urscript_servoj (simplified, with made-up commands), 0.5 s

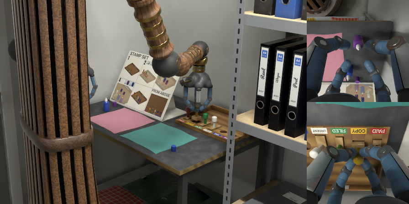R joints -20 24 -20 69 8 -92 -20, 604 96 93, -1 -1 -100, 52 85 -2, 17, tips 0 -16 179, 18 0 178, 0 21 179, -19 0 179. L joints 7 -37 34 122 20 -90 -67, 169 486 103, 0 0 -100, -85 52 0, 53, tips 0 37 179, 36 0 179, 0 -36 179, -36 0 179. Torso joints 604. Base. Camera -583 -1586 841, 46 82 -33, 87 -49 1
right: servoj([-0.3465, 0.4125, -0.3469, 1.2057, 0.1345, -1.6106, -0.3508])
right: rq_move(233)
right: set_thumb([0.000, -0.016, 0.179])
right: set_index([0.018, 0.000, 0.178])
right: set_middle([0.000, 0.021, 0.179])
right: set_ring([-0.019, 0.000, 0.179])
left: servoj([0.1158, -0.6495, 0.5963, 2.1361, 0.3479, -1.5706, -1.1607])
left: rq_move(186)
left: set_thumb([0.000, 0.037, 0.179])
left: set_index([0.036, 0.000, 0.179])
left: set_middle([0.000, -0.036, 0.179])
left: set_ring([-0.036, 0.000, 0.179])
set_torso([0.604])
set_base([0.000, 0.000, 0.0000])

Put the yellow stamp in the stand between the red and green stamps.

right: servoj([-0.3436, 0.3983, -0.3456, 1.2180, 0.1277, -1.5875, -0.3453])
right: rq_move(252)
right: set_thumb([0.000, 0.000, 0.170])
right: set_index([-0.004, 0.000, 0.164])
right: set_middle([0.000, -0.004, 0.164])
right: set_ring([0.006, 0.000, 0.164])
left: servoj([0.1155, -0.6491, 0.5968, 2.1365, 0.3484, -1.5718, -1.1607])
left: set_thumb([0.000, 0.037, 0.178])
left: set_ring([-0.037, 0.000, 0.179])
